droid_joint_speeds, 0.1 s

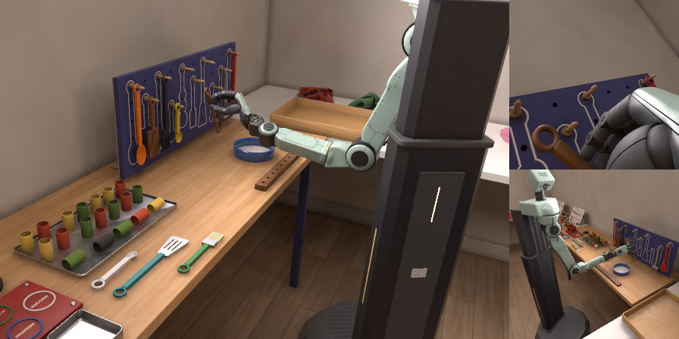R joints -60 12 84 68 22 -14, 481 594 202, 34 93 -12, 80 -22 56, 11, tips 20 43 148, 31 73 149, 8 72 149, -14 52 68. Torso joints 638. Base. Camera -1281 648 744, 90 -11 -42, -10 -99 5

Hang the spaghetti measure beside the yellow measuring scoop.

[-0.45, 0.14, 0.18, 1.15, 0.92, -0.36, 1.00, 0.000, 0.000, 0.000, 0.000, 0.000, 0.000, 0.000, 0.000, 0.000, 0.000, 0.000, 0.000, 0.000, 0.000, 0.000, 0.00]
